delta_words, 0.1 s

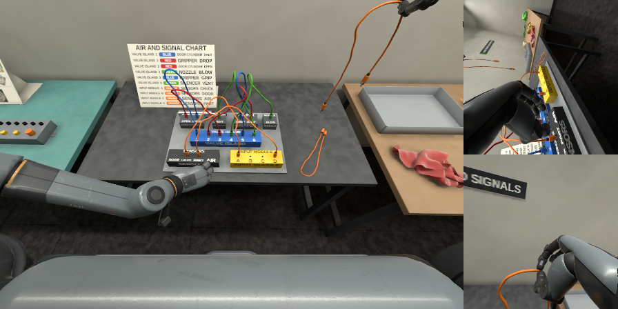R 391 168 523, -33 80 50, 40 -36 84, 0, tips 17 35 108, 24 50 109, 6 45 64, -14 42 56. L -118 576 291, -12 73 67, -97 6 -23, 24, tips 17 -26 123, 25 -67 125, 6 -68 124, -14 -68 121. Base. Head 0 57. Camera 714, 0 84 54, 100 0 0

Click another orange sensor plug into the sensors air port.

R left 8 down 23 near 20 tipnear 7 ccw 1 tipright 1 open 1t501508497i500494496m500500500r500500500 L right 0 close 1t500499500i500500500m500500500r500500500 B500500500
